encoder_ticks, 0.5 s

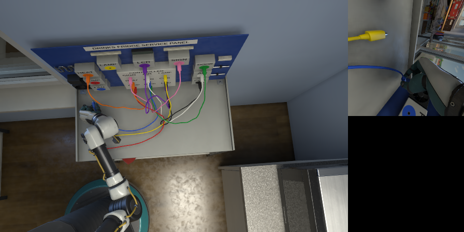R joints 6 26 96 49 -57 -108, 530 -339 39, 74 -28 -62, 14 95 -26, 1, tips 15 36 124, 16 59 126, 7 45 63, -10 42 56, -22 42 51. Torso joints 440. Base. Camera 142 -557 1270, 16 -7 -98, -41 -91 0
2118,2340,3140,2601,1399,823,1,15,36,124,16,59,126,7,45,63,-10,42,56,-22,42,51,440,0,0,2048

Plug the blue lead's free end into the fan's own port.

2157,2178,3167,2128,1279,886,0,17,58,116,19,37,117,7,44,64,-10,43,56,-21,41,51,440,0,0,2048
